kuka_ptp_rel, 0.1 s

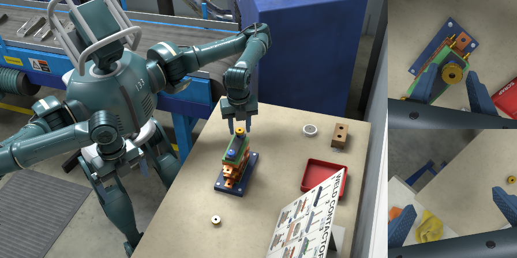R joints 127 42 -99 107 -59 97 -115, 385 -158 277, 0 0 -100, 0 100 0, 110. L joints 108 67 -92 125 -76 98 -154, 354 266 173, 0 0 -100, 53 85 0, 42. Torso joints 366. Base. Camera 1063 -327 1076, -62 37 -69, 59 80 -11

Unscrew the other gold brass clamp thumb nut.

L: PTP_REL {A1 -0.22, A2 0.07, A3 -0.12, A4 0.02, A5 -0.27, A6 -0.21, A7 -0.09}
